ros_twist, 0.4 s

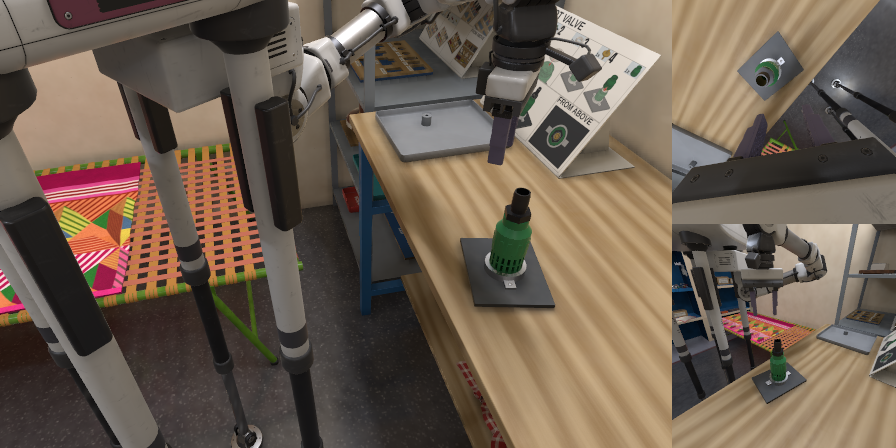R 408 -323 265, -1 -1 -100, -96 -27 1, 50. Base. Camera -198 -593 621, 55 56 -62, 69 -72 -4

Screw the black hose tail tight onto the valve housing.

twist: {linear: {x: -0.012, y: 0.009, z: 0.008}, angular: {x: 0.00, y: 0.00, z: 0.00}}
gripper: {position: 0.050}
cmd_vel: {linear: {x: 0.000, y: 0.000}, angular: {z: 0.000}}
